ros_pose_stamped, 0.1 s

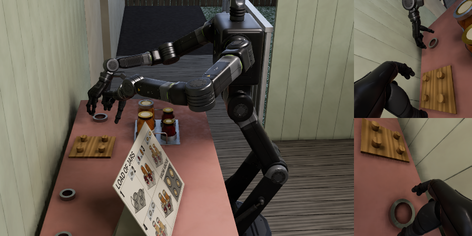R 615 -145 56, 0 0 -100, 67 74 0, 94, tips 15 -8 124, 24 102 126, 6 101 125, -10 41 66, -21 39 60. L 524 198 194, 34 -2 -94, -43 89 -17, 82, tips 15 2 124, 23 -95 125, 6 -96 125, -10 -40 66, -21 -39 60. Base. Camera 355 1929 1026, -5 -90 -44, -100 5 1
right_pose: {position: {x: 0.6152, y: -0.1447, z: 0.0565}, orientation: {x: 0.357, y: 0.934, z: -0.001, w: 0.001}}
right_gripper: {position: 0.0942}
right_thumb: {thumb_x: 0.0154, thumb_y: -0.0079, thumb_z: 0.1243}
right_index: {index_x: 0.0239, index_y: 0.1015, index_z: 0.1257}
right_middle: {middle_x: 0.0063, middle_y: 0.1012, middle_z: 0.1248}
right_ring: {ring_x: -0.0097, ring_y: 0.0405, ring_z: 0.0657}
right_little: {little_x: -0.0214, little_y: 0.0386, little_z: 0.0597}
left_pose: {position: {x: 0.5239, y: 0.1985, z: 0.1940}, orientation: {x: -0.233, y: 0.957, z: -0.050, w: 0.168}}
left_gripper: {position: 0.0825}
left_thumb: {thumb_x: 0.0153, thumb_y: 0.0021, thumb_z: 0.1243}
left_index: {index_x: 0.0234, index_y: -0.0951, index_z: 0.1254}
left_middle: {middle_x: 0.0064, middle_y: -0.0957, middle_z: 0.1252}
left_ring: {ring_x: -0.0096, ring_y: -0.0400, ring_z: 0.0660}
left_little: {little_x: -0.0214, little_y: -0.0387, little_z: 0.0597}
base: {forward: 0.0000, left: 0.0000, turn_left: 0.000}

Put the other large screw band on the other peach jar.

right_pose: {position: {x: 0.6156, y: -0.1452, z: 0.0552}, orientation: {x: 0.357, y: 0.934, z: -0.002, w: 0.001}}
right_gripper: {position: 0.0911}
right_thumb: {thumb_x: 0.0154, thumb_y: -0.0049, thumb_z: 0.1243}
right_index: {index_x: 0.0239, index_y: 0.1006, index_z: 0.1257}
right_middle: {middle_x: 0.0063, middle_y: 0.0982, middle_z: 0.1258}
right_ring: {ring_x: -0.0097, ring_y: 0.0406, ring_z: 0.0658}
right_little: {little_x: -0.0211, little_y: 0.0386, little_z: 0.0597}
left_pose: {position: {x: 0.5240, y: 0.1980, z: 0.1939}, orientation: {x: -0.235, y: 0.956, z: -0.050, w: 0.167}}
left_gripper: {position: 0.0824}
left_thumb: {thumb_x: 0.0154, thumb_y: 0.0022, thumb_z: 0.1243}
left_index: {index_x: 0.0233, index_y: -0.0960, index_z: 0.1254}
left_middle: {middle_x: 0.0064, middle_y: -0.0958, middle_z: 0.1252}
left_ring: {ring_x: -0.0096, ring_y: -0.0400, ring_z: 0.0657}
left_little: {little_x: -0.0213, little_y: -0.0386, little_z: 0.0598}
base: {forward: 0.0000, left: -0.0001, turn_left: 0.000}
